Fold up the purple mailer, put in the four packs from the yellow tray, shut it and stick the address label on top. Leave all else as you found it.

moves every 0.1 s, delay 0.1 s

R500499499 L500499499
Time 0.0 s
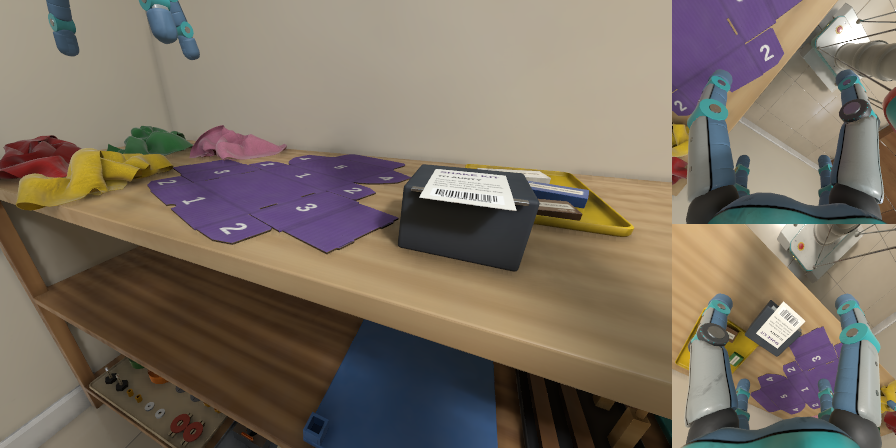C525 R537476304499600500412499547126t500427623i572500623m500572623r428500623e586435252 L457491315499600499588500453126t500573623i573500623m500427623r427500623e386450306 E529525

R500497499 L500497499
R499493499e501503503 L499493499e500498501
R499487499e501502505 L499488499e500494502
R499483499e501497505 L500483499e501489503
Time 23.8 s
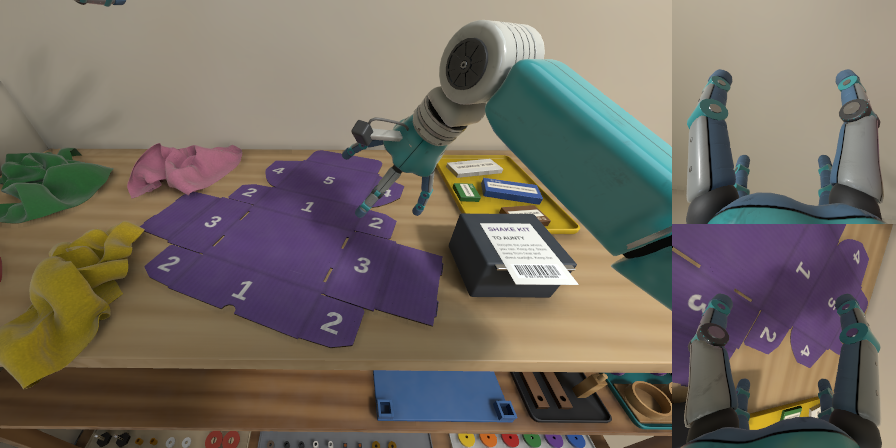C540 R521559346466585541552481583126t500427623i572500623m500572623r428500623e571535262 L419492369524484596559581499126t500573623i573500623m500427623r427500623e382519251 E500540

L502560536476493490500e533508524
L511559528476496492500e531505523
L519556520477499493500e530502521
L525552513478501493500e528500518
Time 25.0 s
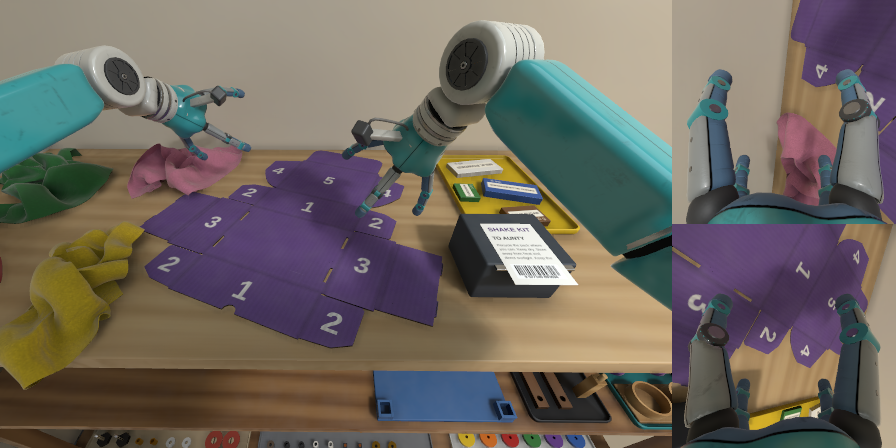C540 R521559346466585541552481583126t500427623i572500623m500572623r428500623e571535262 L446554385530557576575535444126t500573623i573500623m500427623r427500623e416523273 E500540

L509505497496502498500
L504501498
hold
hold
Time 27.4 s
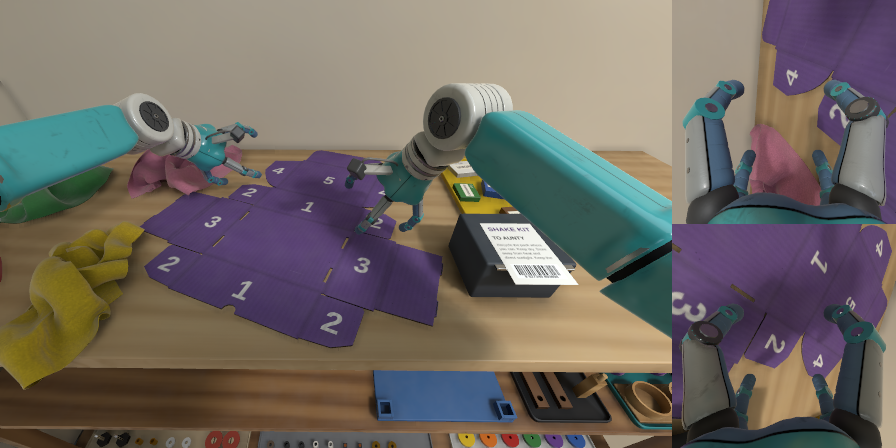C540 R520574348466585541553481583107t500440623i560500623m500560623r440500623e570535261 L450572385533560573574531441106t500560623i560500623m500440623r440500623e424521276 E500540

R500508499t500503500 L500508499t500497500
Rt500504501i492500501m500492501r508500501 Lt500496501i492500501m500508501r508500501
R500499499t500513501i479500500m500479500r521500500 Lt500486501i477500500m500523500r523500500
Rt500502500i495500500m500495500r505500500 Lt500498500i495500500m500505500r505500500
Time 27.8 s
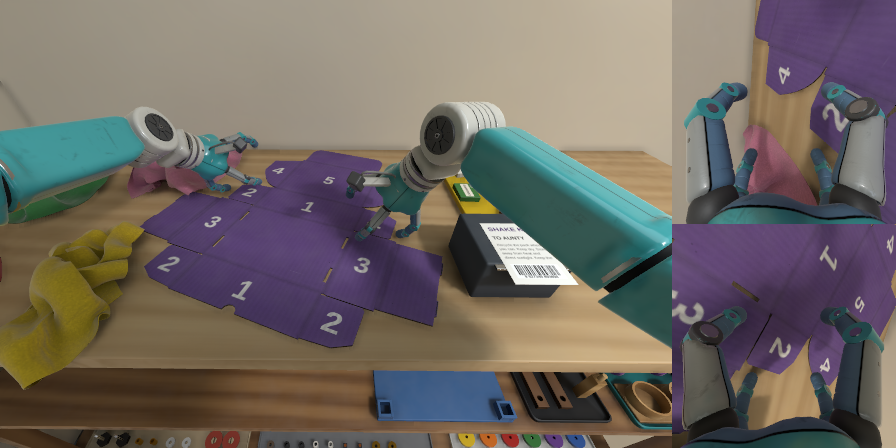C540 R520577348466585541552481583098t500443624i555500624m500555624r445500624e569536261 L450575385533560573575531441098t500557624i555500624m500445624r445500624e426520277 E500540

Rt500498499i506500499m500506499r494500499 Lt500502499i505500499m500495499r495500499
R500499499 L500499499
R499500499 L500500498i509500499m500491499r491500499
R496501497 L502501494
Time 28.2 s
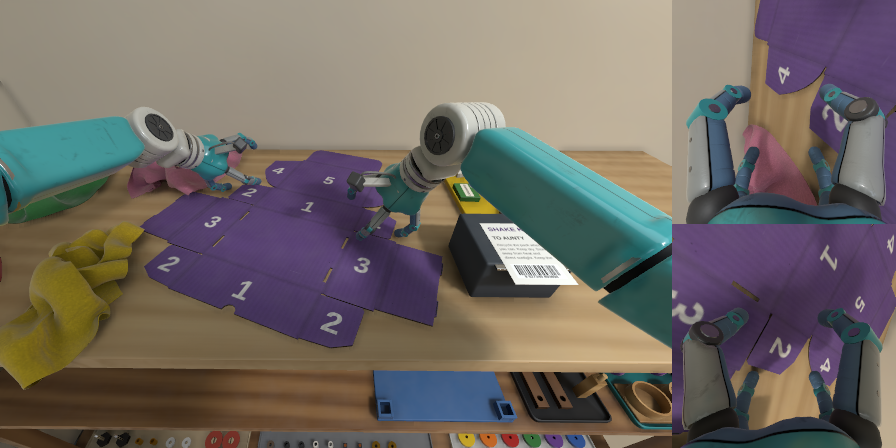C540 R520577348466585541553481583098t500444623i555500623m500555623r445500623e569536261 L450575385533560573574531441096t500556623i554500623m500446623r446500623e426520277 E500540

R493501493i501500500m500501500 L503501490
R492501484 L504501489500501500500
R494501476 L507501490
R497500473r497500500 L510501492499501500500
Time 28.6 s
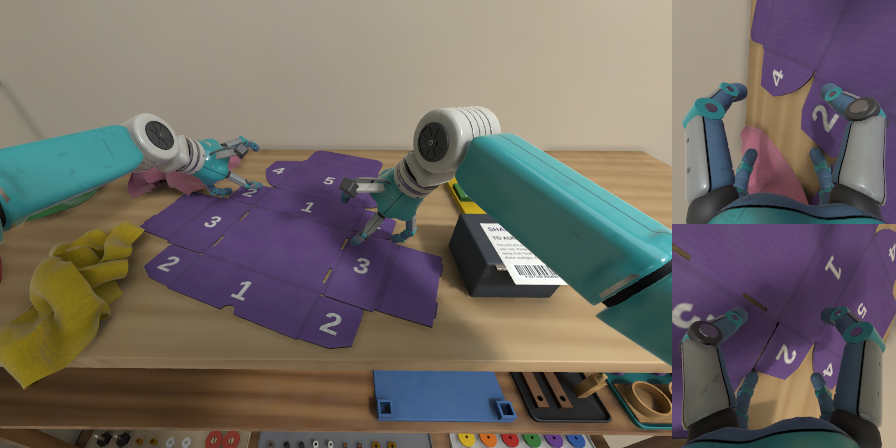C540 R518578344466585541552481583100t500444623i557500623m500557623r445500623e568537259 L451576381533560573574531440099t500556623i557500623m500443623r446500623e425524274 E500540

R499500472r496500500 L511501493498501500500r496500500
R501500474 L512500493498502500500
R502501474r495500500 L513501491499502500500r495500500
R505501475 L513501488499502501500r494500500
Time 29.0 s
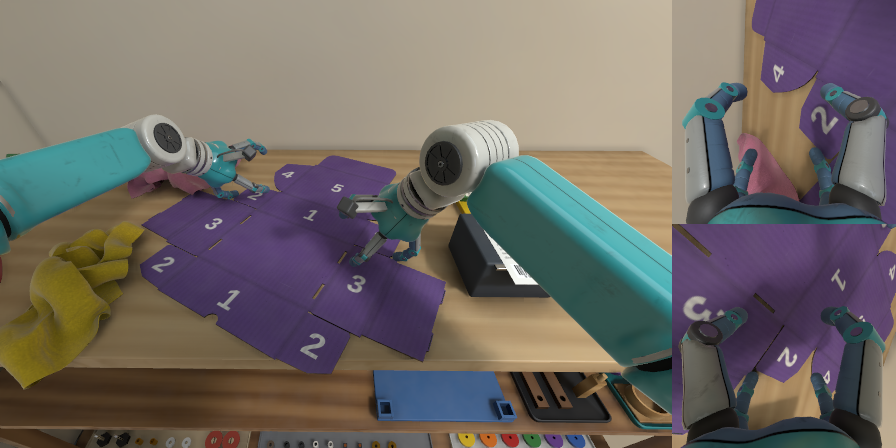C540 R517578333466585541552481583100t500444623i557500623m500557623r445500623e570542249 L456576379534562571572531438100t500556623i557500623m500443623r446500623e425526272 E500540

R507501476 L514501486498502501500
R509501478r494500500 L514501484498502500500r493500499
R510501480r493500499 L513502482498502500500r493500499
R512501483 L511502479497504500500
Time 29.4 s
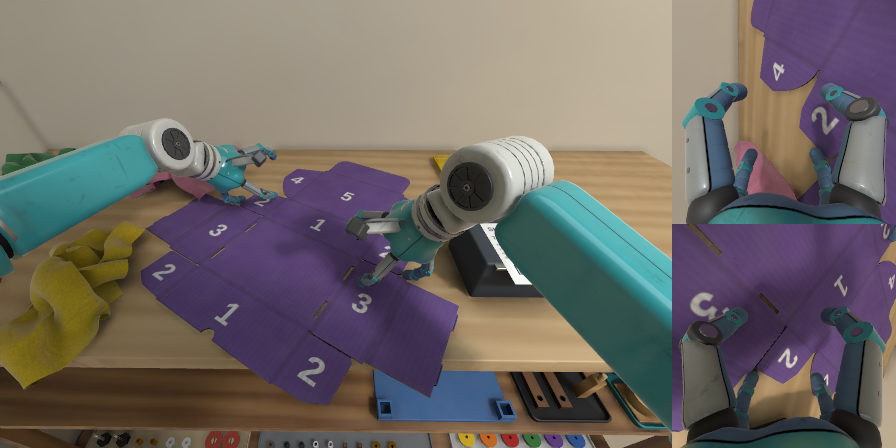C540 R520578324466585541552481583100t500444623i557500623m500557623r446500624e573546240 L462576373535563569570531435100t500556623i557500623m500443623r446500624e426530268 E500540

R514501485r492500499 L510502477496505501500r492500499
R515501487r492500499 L508502475496505502500r492500499
R516501489r491500499 L507502473496506502500r491500499
R516501491 L505502471496506501500
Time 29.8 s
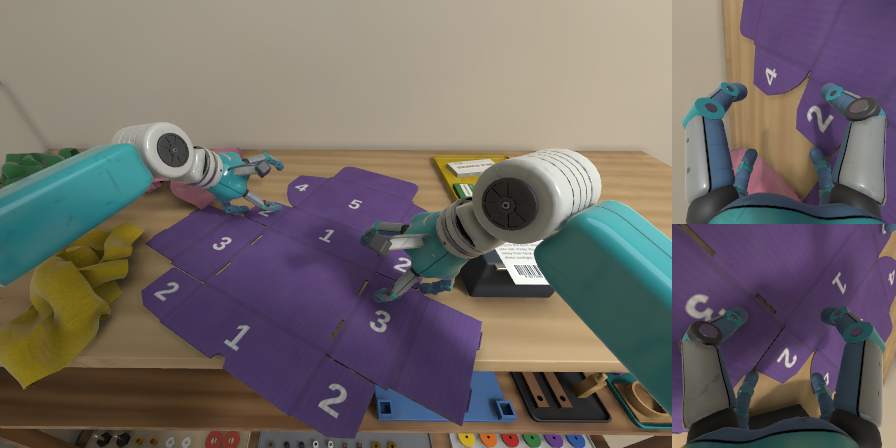C540 R526578318466585541552481583100t500444623i557500623m500557623r445500623e577548234 L466577363538567563564530429100t500556623i557500623m500443623r445500623e424534262 E500540

R515501493r490500499 L503502469496506501500r491500498
R514501494 L501503467496506502500r491500498
R512501494 L500503466496506502500
R510501495r490500498 L499502465495506502500r491500499
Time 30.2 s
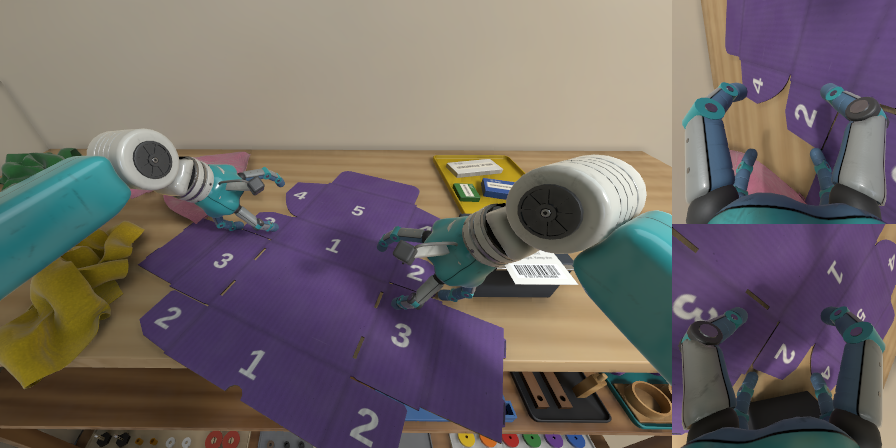C540 R532578315466585541552481583100t500444623i557500623m500557623r445500623e581548230 L467577350542572556556528422100t500556623i557500623m500443623r444500623e420539254 E500540

R509501495 L498502464495506503500r491500499
R507501495r490500498 L497502464496506503500r491500499
R505501495 L496502465496506502500
R503501495 L496502467496506502500
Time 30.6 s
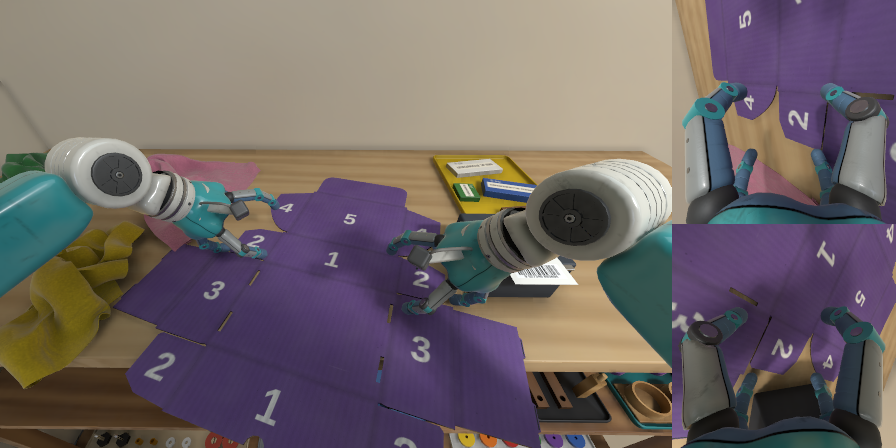C540 R535577313466585541552481583100t500444623i557500623m500557623r443500623e583549228 L466577335543576548548526416100t500556623i557500623m500443623r443500623e414542245 E500540

R501501495r491500499 L496503469497506502500
R500501495 L497502471497505502500r493500499
R499501495 L496502474496505502500
R499501495r493500499 L497502478497505501500r494500499
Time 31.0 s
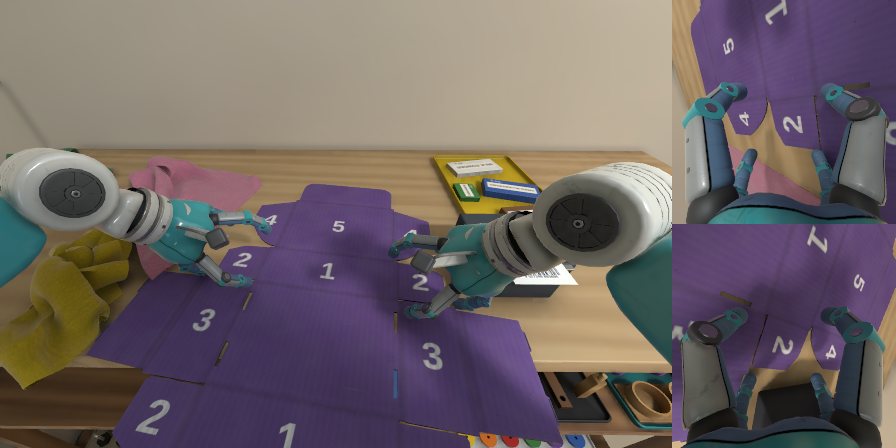C540 R535577312467585541552480583100t500444623i557500623m500557623r441500623e583549226 L465577322544580542540524412100t500556623i557500623m500443623r441500623e409543237 E500540

R499502495 L497502481499505501500
R499501495r495500499 L498502483499505500500r495500499
R499501495 L498501487499504499500
L499501490499503499500r496500499
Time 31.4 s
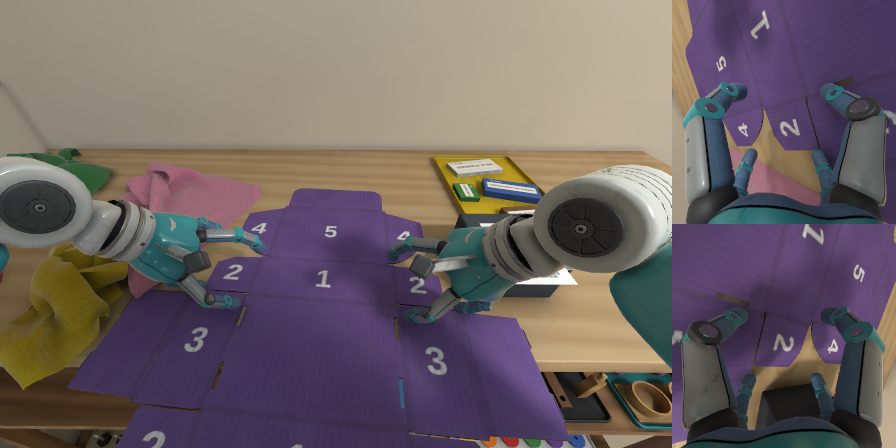C540 R534577310467585541552480583100t500444623i557500623m500557623r441500623e583549225 L464578314545581537533524409100t500556623i557500623m500443623r442500623e405543232 E500540

R500501498r496500500 L500501493499503500500
Rr497500500 L501501495499503500500
R501501498 L501501497500502499500r496500500
Rr498500500 L500501498500501499500r497500500
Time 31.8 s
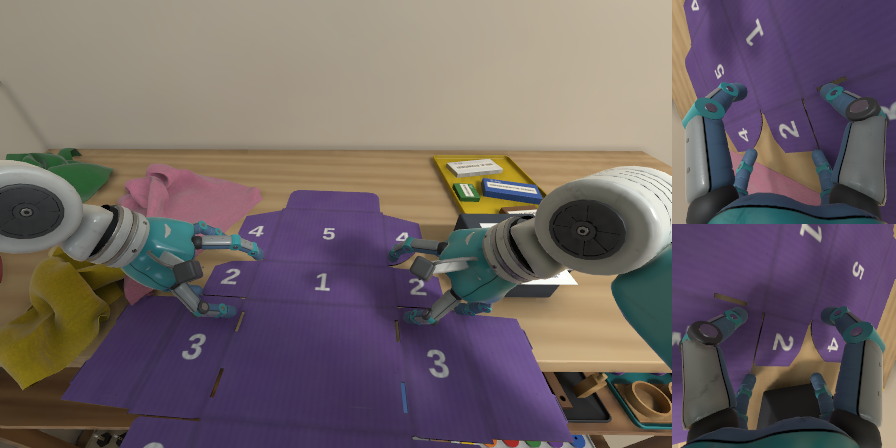C540 R534577310467585541552480583100t500444623i557500623m500557623r441500623e583549225 L464578312547581535529523407100t500556623i557500623m500443623r441500623e403543231 E500540

Lr498500500
Lr498500500
Rr498500499
R500498499i499500500m500499500r499500500 L500499499r499500500
R498483499500499501500r501500500 L500486499
R495467499501498500500t500503500i497500500m500497500r505500500 L499470501i498500500m500502500r501500500
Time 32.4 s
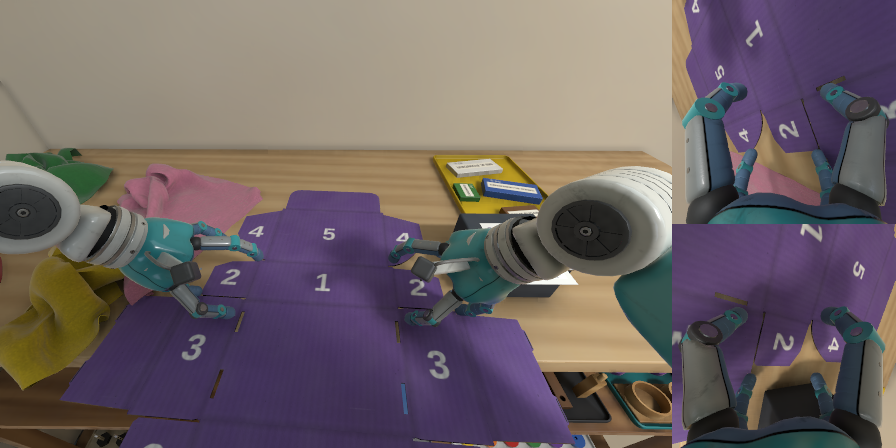C540 R534576309467585540552481583100t500444623i556500623m500557623r441500623e583549224 L464577312547581534528523407100t500556623i557500623m500443623r441500623e403543231 E500540

R487465498502493499500t500508501i488500501m500488501r513500501 L493460509500498501500i499500500m500501500r503500500
R478472497502488498500t500503500i497500500m500497500r503500500 L486459518501495502500t500498500i498500500m500502500r504500500
R474479497503487498500t500502500i497500500m500497500r504500500 L477464528501492503500t500495501i492500501m500508501r508500501
R473483497503486498500i498500500m500498500r504500500 L470469535501490505500t500497500i497500500m500503500r504500500
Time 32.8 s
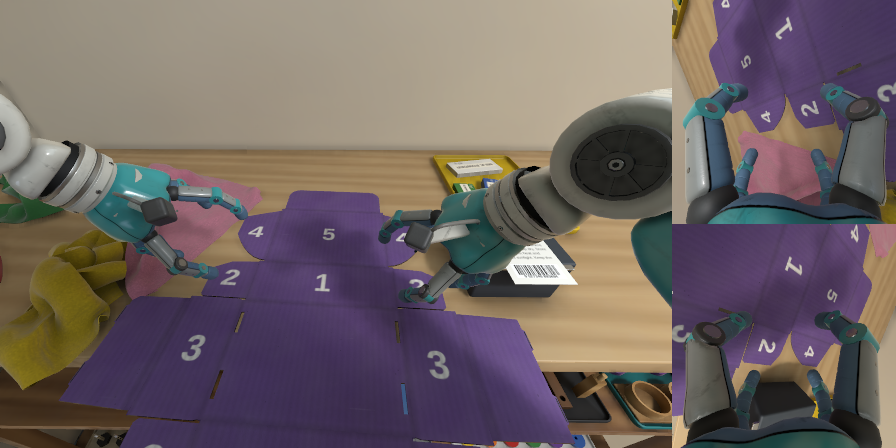C540 R527563309463585539541477589088t500448623i550500624m500550624r449500623e582548231 L459561317544582538533525409098t500556623i555500623m500445623r444500623e401540237 E500540

R473485496503486497500t500501500i497500500m500497500 L467472539501490505500t500495500i490500500m500510500r510500500
R474486496503486497500t500503500i496500500m500496500r505500500 L467473540501489505500t500487499i480500498m500520498r521500498
R474486496503486498500t500505500i496500500m500496500r504500500 L467473539501489505500t500501500i498500500m500502500r503500500
R474485496503486498500t500508500i496500500m500496500r505500500 L467474539502489505500t500494500i492500500m500508500r509500500
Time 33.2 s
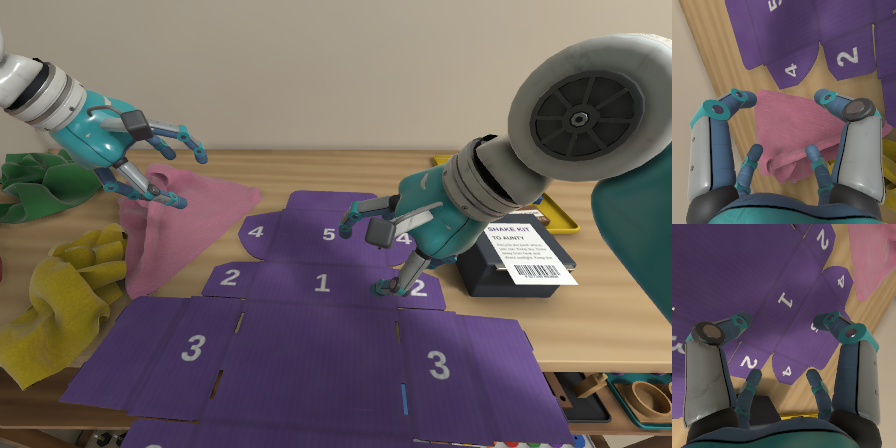C540 R515557307459584534520472594085t500450623i548500623m500548623r453500623e579546238 L444549335531584544545528415074t500546623i542500623m500458623r458500623e398533250 E500540

R474485496503486497500t500503500i495500500m500495500r505500500 L469476536502490505500t500505500i510500500m500490500r490500500
R474486496503486497500t500506500i495500500m500495500r505500500 L472477533501490505500t500501500i507500500m500493500r494500500
R473486496503486498500t500505500i495500500m500495500r505500500 L476480529501491504500i507500500m500493500r493500500
R474486496503487498500i495500500m500495500r505500500 L479483523501493504500i503500500m500497500
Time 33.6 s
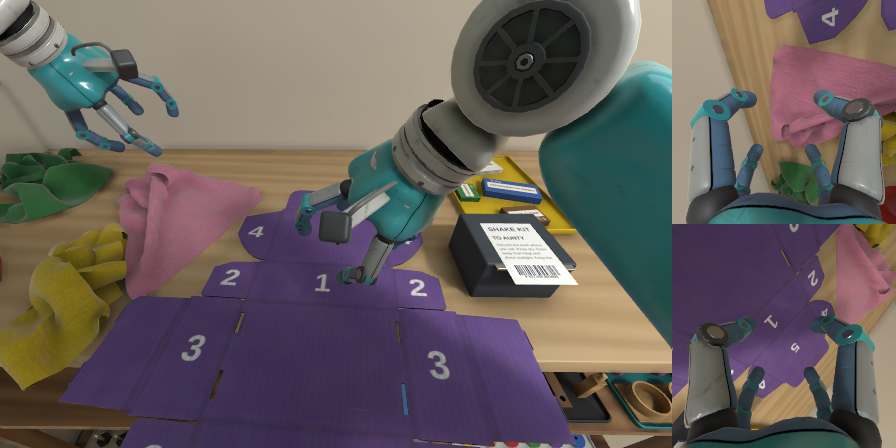C540 R503551305455585529498467594074t500456623i543500623m500543623r458500623e574544247 L431539351517585550555533424083t500549623i547500623m500453623r453500623e397524262 E500540

R478487496503488498500t500505500i495500500m500495500r505500500 L484486518501495503500r499500500
R482489496502490498500i496500499m500496499r505500499 L488489513501496502500
R490494498501495499500t500513497i481500495m500481495r519500495 L494494507t500499500
Rt500504499i494500499m500494499r506500499
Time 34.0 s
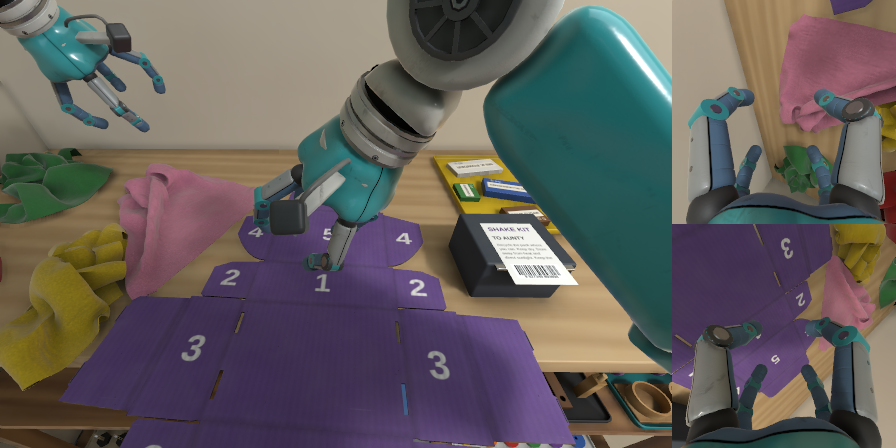C540 R494547304454585525482464591062t500462623i538500623m500538623r463500623e569540254 L424534359510585552559536428084t500549623i549500623m500451623r451500623e397518268 E500540

Rt500499500i502500501m500502501r497500501 L500499499
Rt500495501i508500502m500508502
Rt500497501
hold
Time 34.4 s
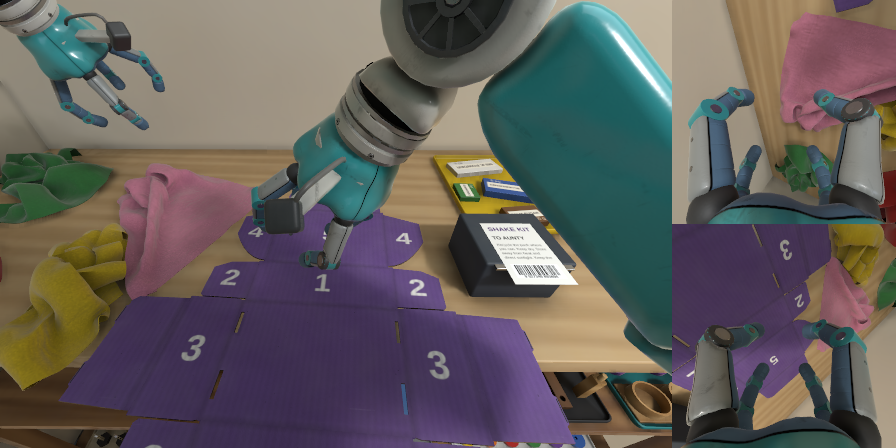C540 R494546304454585525482463591058t500464623i535500623m500535623r465500623e569540254 L424534359510585552559537428084t500548623i549500623m500451623r451500623e397517268 E500540

R500500499r499500500 L500501499
R500505499e501507501 L500506499e502509499
R500513499e501515501 L500513499e504519500
R500520499e501521500 L501520499e504524500
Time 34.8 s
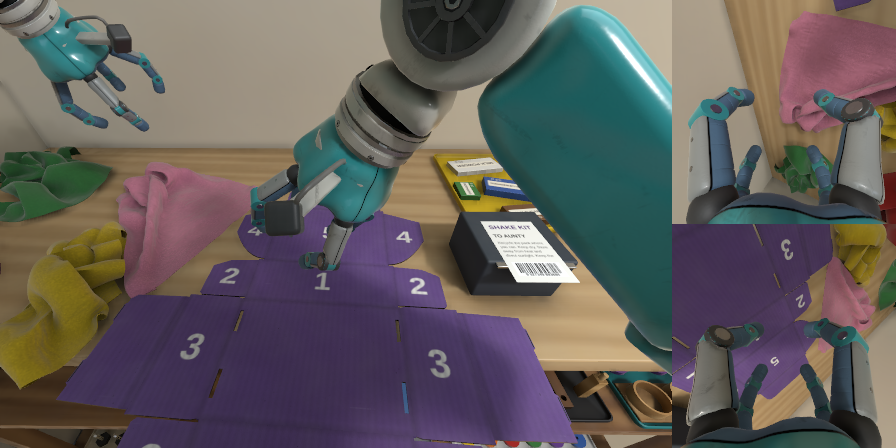C540 R494547304454585525482463591060t500463623i536500623m500536623r463500623e569539254 L424535359510585552559537428084t500548623i549500623m500451623r451500623e398517268 E500540

R500524499e501522498 L501524499e504526499
R500523499e501522498 L500523499e504525498
R500521499e500521499 L500520499e503523499
R500519500e500521500 L500518499e503522500
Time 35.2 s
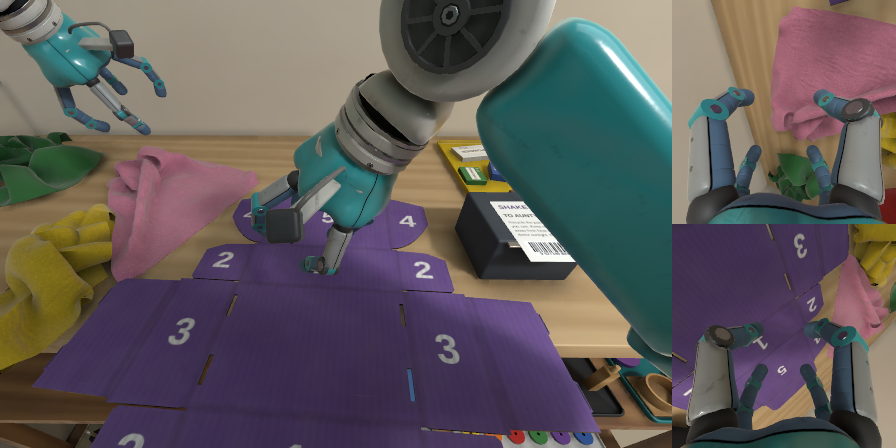C540 R494548303454585525482463591060t500463623i536500623m500536623r463500623e569539254 L424536359510585552559537428084t500548623i549500623m500451623r451500623e399519268 E500540

R500519500e500521500 L500519499e503523500
R500519499e500521500 L500519499e502522500
R500518499e500521500 L500518499e502522500
R500518499e500521500 L500518500e503522501
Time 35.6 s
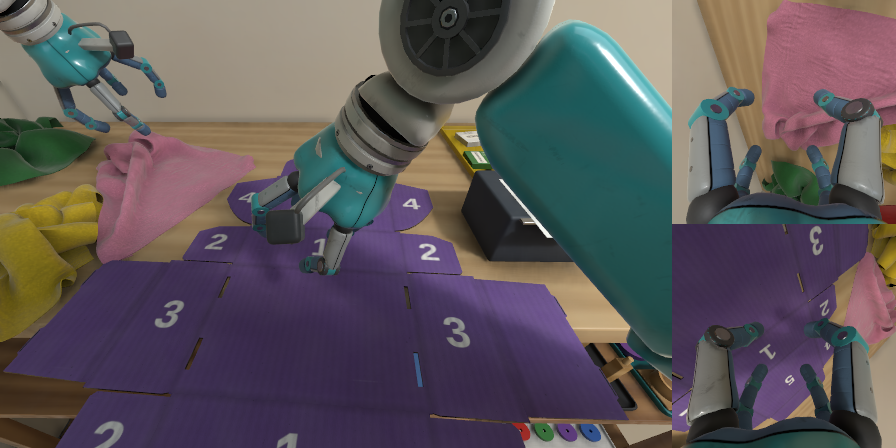C540 R494548303454585525482464591060t500463623i536500623m500536623r463500623e569539254 L424536358510585552559536428084t500548623i549500623m500451623r451500623e400519268 E500540

R500516499e499520501 L500516500e503522501
R500511499e498518503 L500511499e503519503
Re498510502 Le503511502
hold
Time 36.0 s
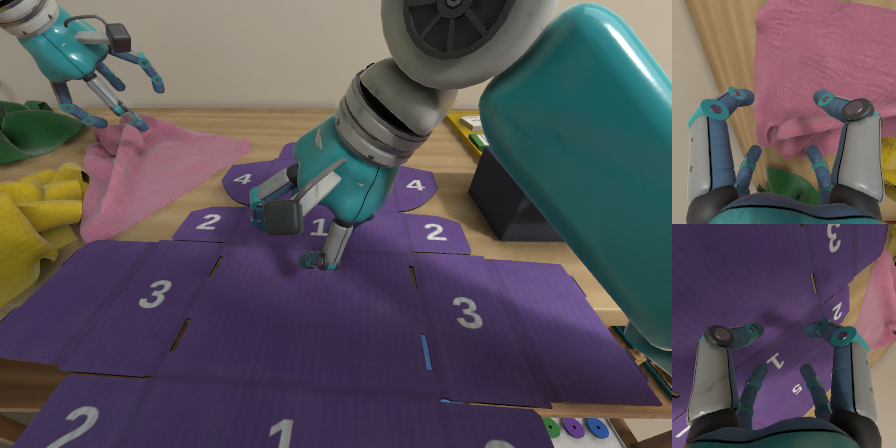C540 R494546303454585525482464591060t500463623i536500623m500536623r463500623e569539254 L424534358510585551559536428084t500548623i549500623m500451623r451500623e402520268 E500540

hold
hold
hold
R500508500501499500500 L494504503495498501500t500497500i497500500m500503500r503500500
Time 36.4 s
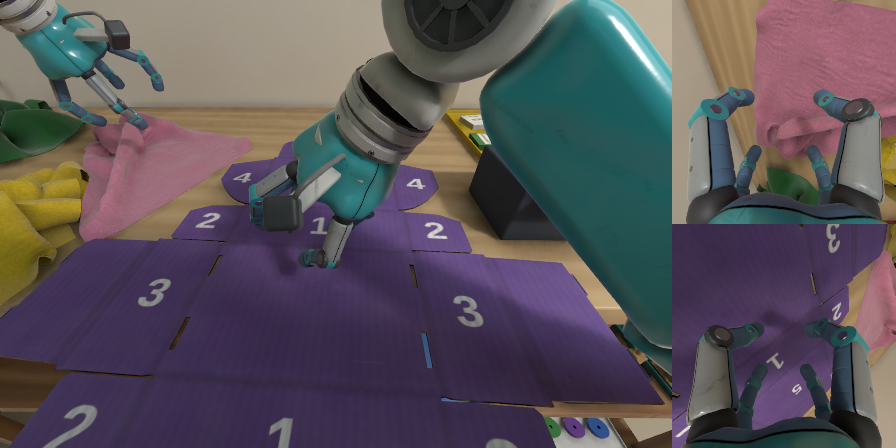C540 R494546303453585525482463591060t500463623i536500623m500536623r463500623e568540255 L424534359510585552559537428084t500548623i549500623m500451623r451500623e402521269 E500540

R500516500 L489508506489496502500t500494500i490500500m500510500r510500500
R500516500 L487509507487495502500t500498500i497500500m500503500r503500500
R500511500 L487510507487495502500t500496500i494500500m500506500r506500500
R501506499 L486513507487495502500t500485497i480500496m500520496r520500496
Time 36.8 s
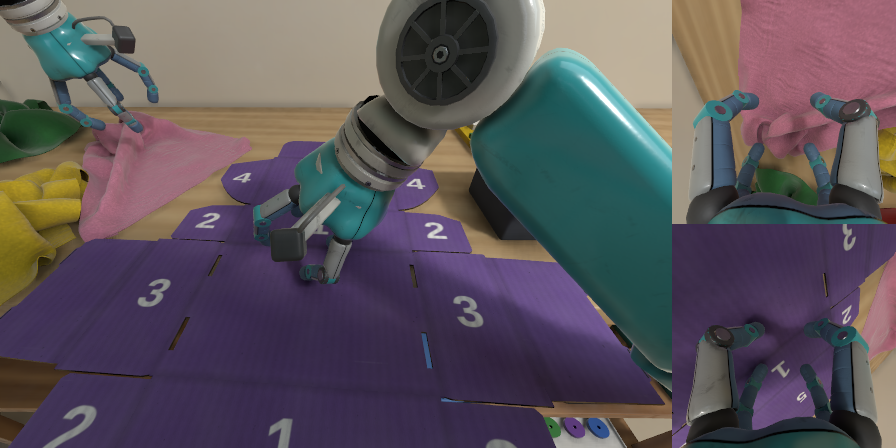C540 R494551304453585525481463591059t500464623i536500623m500536623r464500623e570541252 L419538361505592538563527427074t500545623i543500623m500457623r457500623e403516274 E500540

Rt500498501 L488518507488495502500t500495500i496500500m500504500r504500500
L491522505491496501500t500497500i496500500m500504500r504500500
Rt500497501 L494523503493497501500t500503501i506500501m500494501r494500501
Rr499500500 L497521502495498501500
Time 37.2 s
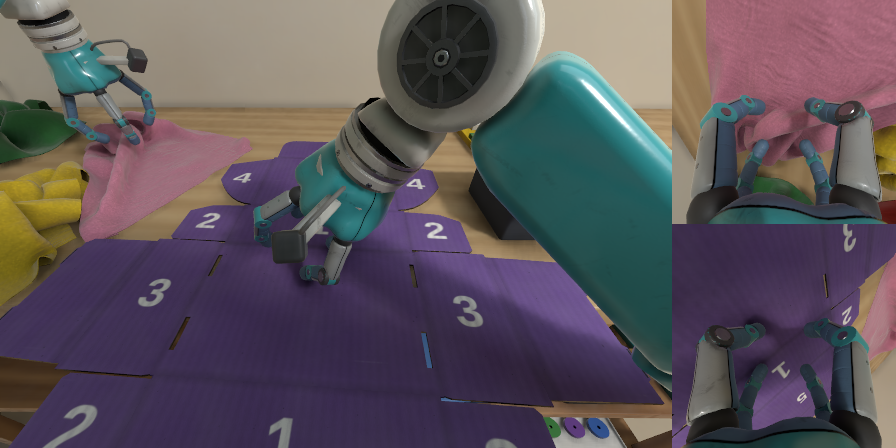C540 R494551304453585525481463591058t500465622i536500623m500536623r464500623e570541252 L414547363501597523567516428060t500538623i535500623m500465623r465500623e407509280 E500540

L499516502t500501500
L500509500499500500500
Rt500496502
L500499500
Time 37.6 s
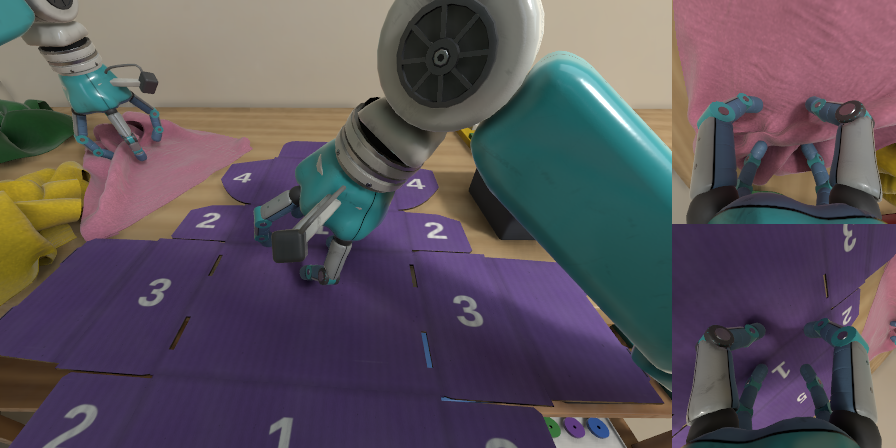C540 R494551304453585525481463591058t500465622i536500623m500536623r464500623e570541252 L414553364500598519568513428063t500539623i538500623m500462623r462500623e409508282 E500540

Rt500495502
Rr499500501
L500500500
Rt500494502 L500501500
L500502499
Rr498500500 L500501500
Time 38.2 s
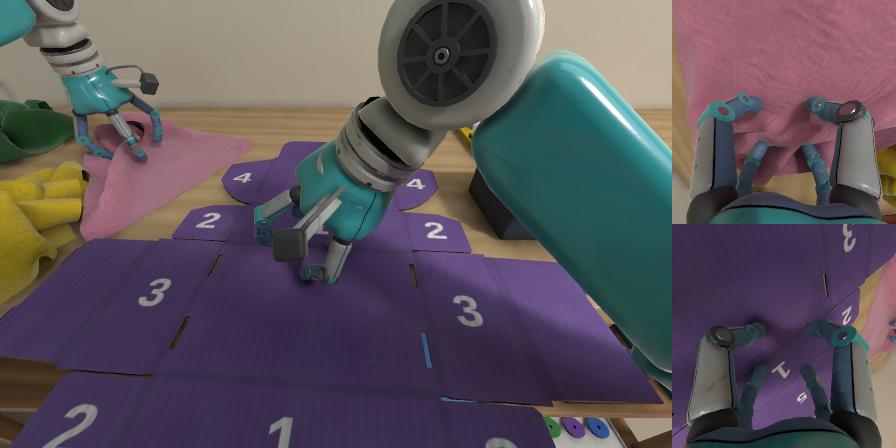C540 R494551304453585525481463591058t500465623i536500623m500536623r464500623e570541253 L414554364500598519568514428063t500539623i538500623m500462623r462500623e409508282 E500540

Rt500493501 L500501500
L500501500
L500502500
L500502500t500497500i498500500m500502500r502500500
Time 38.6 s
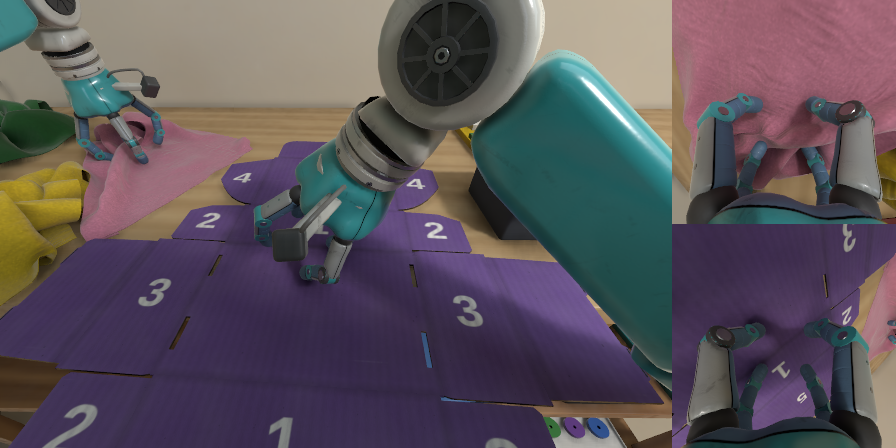C540 R494551304453585525481463591058t500465623i536500623m500536623r464500623e570541253 L414555364500598519568514428063t500539623i538500623m500462623r462500623e410509282 E500540

Rt500492502 L500502500t500496499i495500499m500505499r505500499
L500502499t500497500i498500500m500502500r502500500
L499502500t500496499i493500499m500507499r507500499
Rt500491502 L499502500t500491498i487500497m500513497r513500497
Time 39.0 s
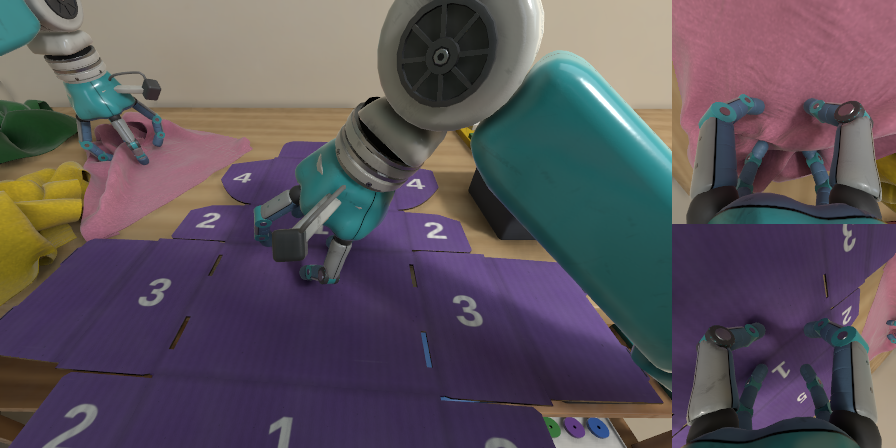C540 R494551304453585525481463591058t500465623i536500623m500536623r464500623e570541253 L414555364501598519568514428058t500536622i535500622m500465622r465500622e410509282 E500540

Lt500488497i483500495m500517495r517500495
Rr498500501 Lt500492499i489500498m500511498r511500498
Rt500490502 Li496500500m500504500r504500500
L500500500t500500501i501500502m500499502r499500502
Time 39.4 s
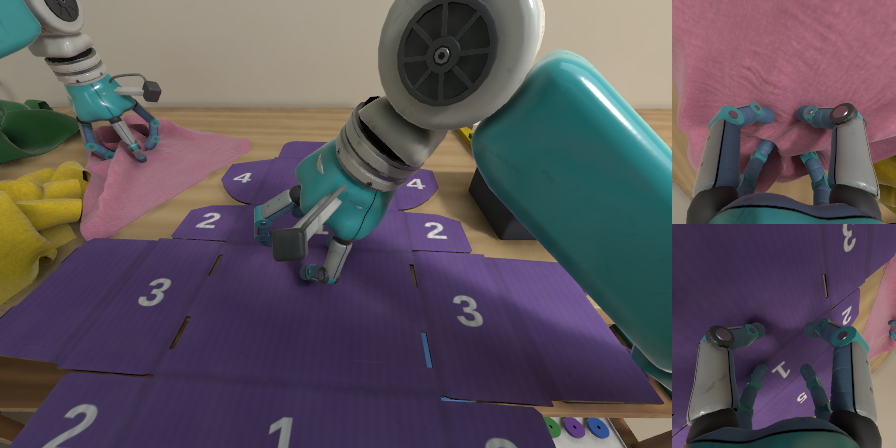C540 R494551304453585525481463591058t500465623i536500623m500536623r463500623e570541252 L413556364501598519568513428034t500526620i521500619m500478619r478500619e410509282 E500540

L500501500t500500501i503500502m500498502r497500502
Rt500489501 L500502500t500501502i503500502m500497502r497500502
Rr497500500 Li503500502r497500502
Lt500502502m500498501
Lt500504502i503500501m500497501r496500501
Rt500488501 Lt500507502i506500501m500494501r493500501
Rt500488502 Lt500509502i508500501m500492501r491500502
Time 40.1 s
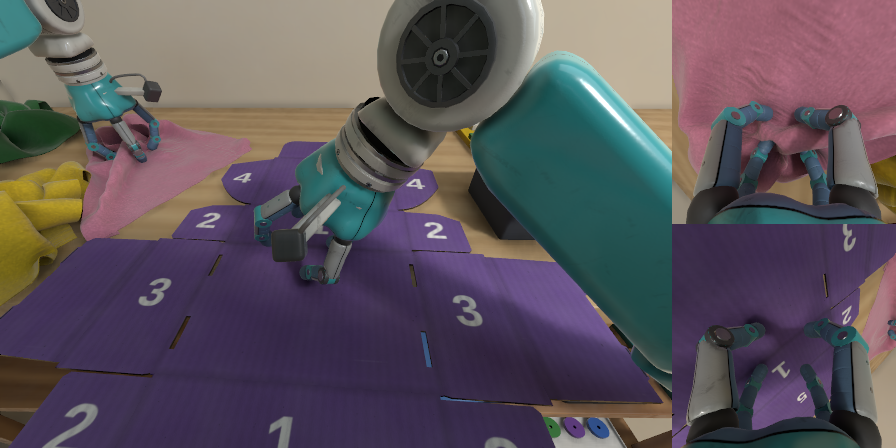C540 R494551304453585525481463591059t500465623i536500623m500536623r463500623e570541253 L414556364501598519568513428036t500524621i525500623m500475622r476500622e410509282 E500540

Lr491500502
L500503499t500509501i504500500r491500501
Lt500509502r491500501
L500503499t500509502r491500502
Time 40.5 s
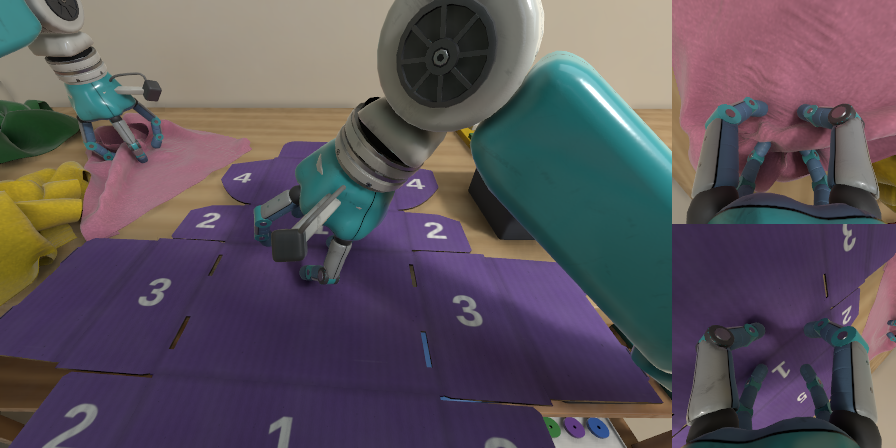C540 R494551304453585525481463591059t500465623i536500623m500536623r463500623e570541253 L413556364501598519568514428047t500529622i532500623m500468623r471500622e410509282 E500540

Lt500505502i499500500m500501500r496500502
L499503498t500497500i491500498m500508498r507500499
L499503498t500490497i484500495m500516495r516500496
Rr497500501 Lt500486495i479500492m500521492r521500492
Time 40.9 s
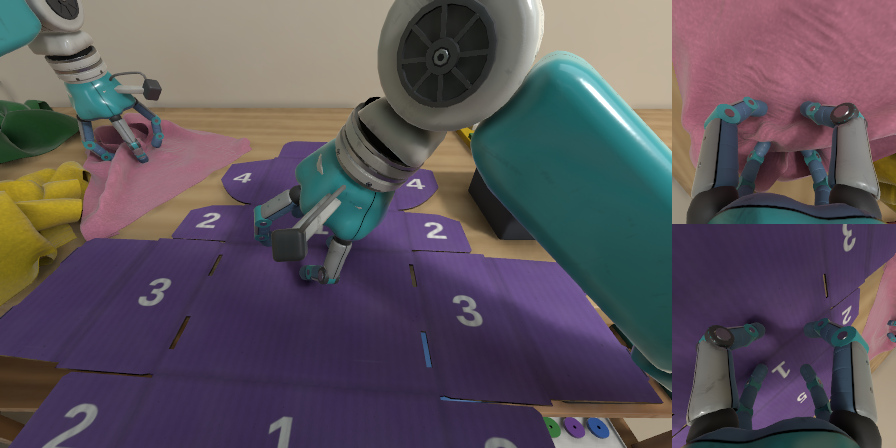C540 R494551304453585525481463591059t500464623i536500623m500536623r463500623e570541253 L414556364501598519568514428049t500531623i531500623m500469623r469500623e410509282 E500540

Rt500487502 Lt500487496i483500494m500517494r518500494
Lt500491498i488500496m500512496r512500496
L501500500t500497501i497500501m500503501r503500501
L500501500t500500502i502500503m500498503r498500503
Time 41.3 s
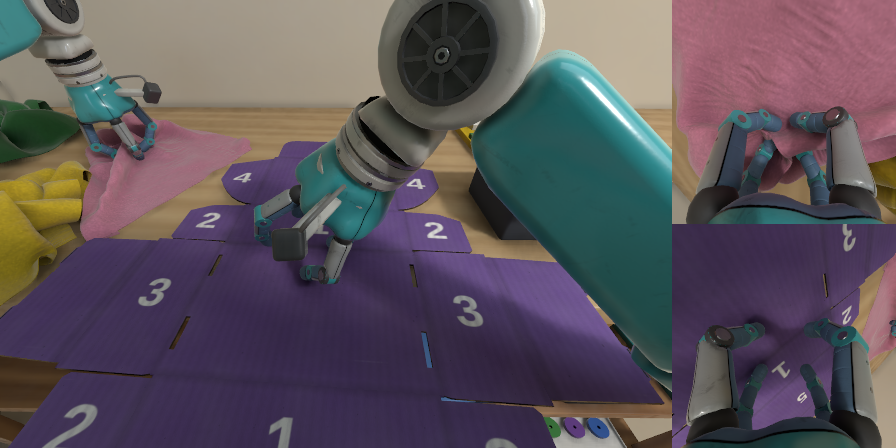C540 R494551304453585525481463591059t500464623i536500623m500536623r463500623e570541252 L413557364500598519568513428015t500517618i511500616m500488616r488500617e410509282 E500540

L500501500t500502502i505500504m500496503r496500503
L500502500t500503502i505500503m500496503r496500503
Lt500503503i504500503m500496503r496500503
Lt500504503i504500502m500496502r496500502
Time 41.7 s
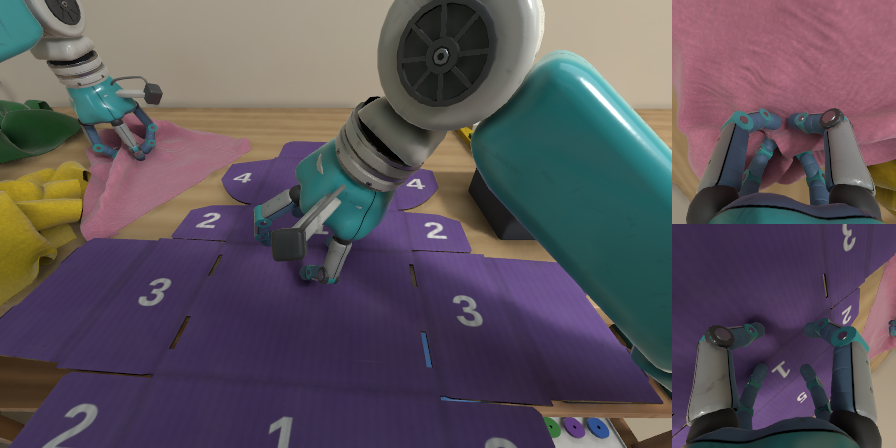C540 R494551304453585525481463591059t500464623i536500623m500536623r463500623e570541253 L414557364501598519568514428016t500515619i514500620m500486620r486500620e410509282 E500540

Lr496500502
Lt500506503i504500501m500497501r495500502
Lt500507503i505500501m500495501r493500502
L499502500t500509503i507500501m500494501r491500502
Lt500509503m500494501r491500502
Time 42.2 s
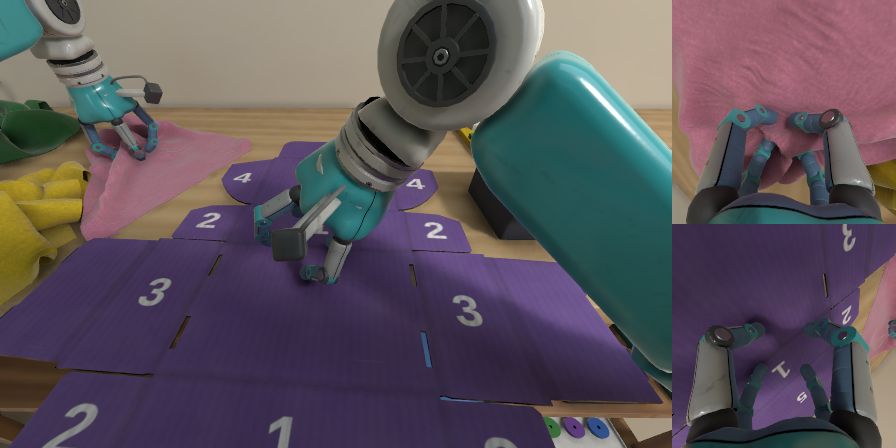C540 R494551304453585525481463591059t500464623i536500623m500536623r463500623e570541253 L414557364501598519568514428023t500516620i520500622m500480622r483500621e410509282 E500540

Rt500488501r496500500 Lt500510503r491500503
Lt500506502i501500500m500499500r495500502
L500503498t500499500i492500497m500508497r504500499
L500503498t500492498i485500494m500516494r512500495
Rt500488502r496500501 Lt500489495i481500491m500520491r517500492
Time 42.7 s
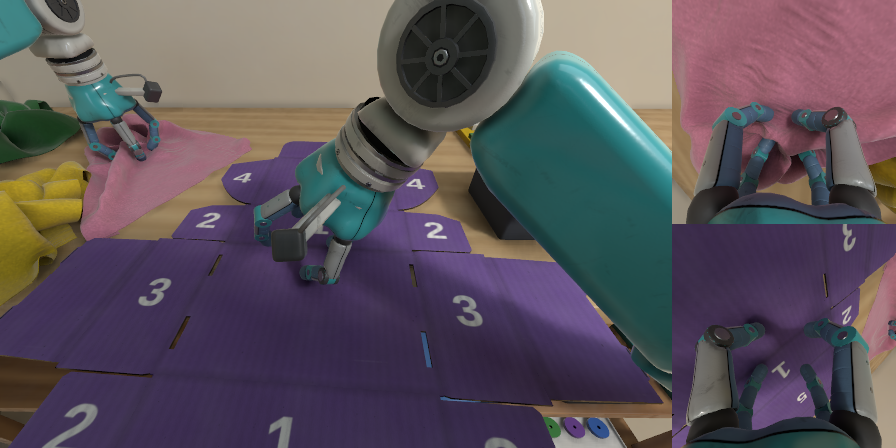C540 R494551304453585525481463591059t500464622i536500623m500536623r463500623e570541253 L413556364501598519568514428029t500520621i523500622m500477622r480500622e410509282 E500540

Lt500491497i486500494
Lt500494498i491500496m500509496r509500496
Li494500498
L500500500t500496499i493500498m500508497r508500497
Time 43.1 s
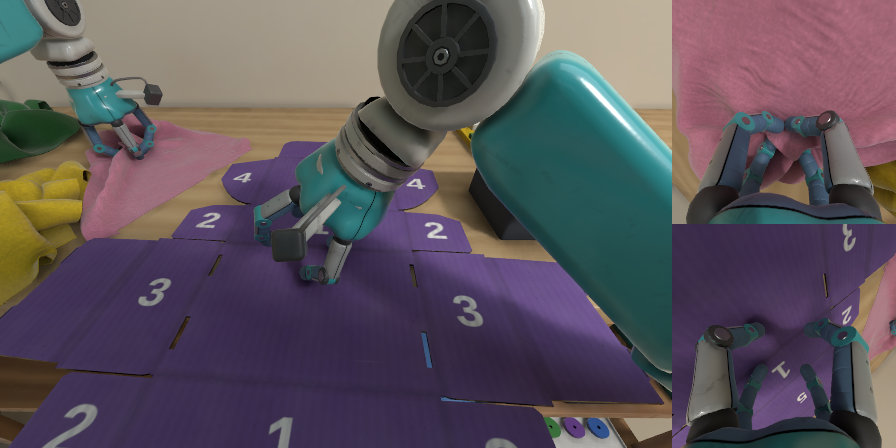C540 R494551304453585525481463591059t500464622i536500623m500536623r463500623e570541252 L413557364500598519568514428007t500511619i509500618m500490618r490500618e410509282 E500540

L500502500
Li495500498m500507497r507500498
Rr496500501 Lt500498500i497500499m500504499r504500499
Lt500501501i500500501m500501500r501500501
Lt500500501m500502500r502500500
Lt500495498i493500497m500509496r509500496
Lt500494497i490500494m500512494r511500494
Lt500493497r512500494
Li490500495m500512494
Rt500488502
hold
Li490500494m500513493r512500493
Lt500493497
Rr496500501 L500502500i489500494
hold
Lt500493496r513500493
hold
Rt500488502
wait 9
Rr495500501
hold
hold
hold
L499494502503500500500
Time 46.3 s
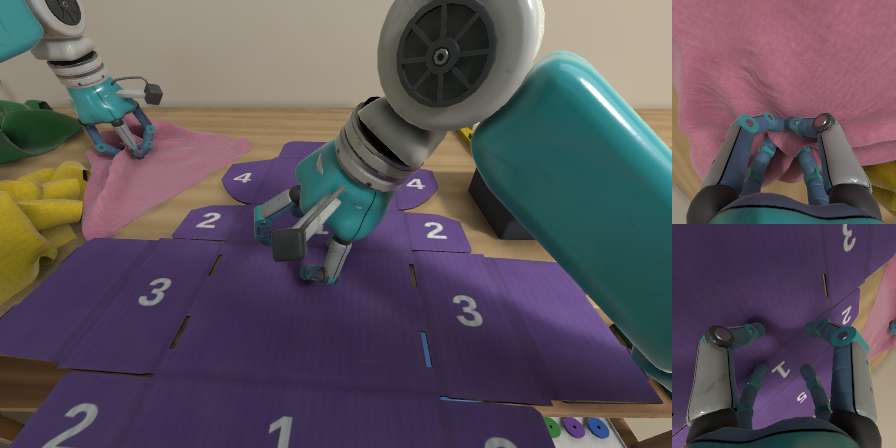C540 R494551304453585525481463591059t500464623i536500623m500536623r463500623e570541253 L414557364500598519568514428006t500509620i508500619m500490620r490500620e410509282 E500540

L498488504506501499500
L498484505507501499500t500492496
L499483505507501500500
L498483507507501500500
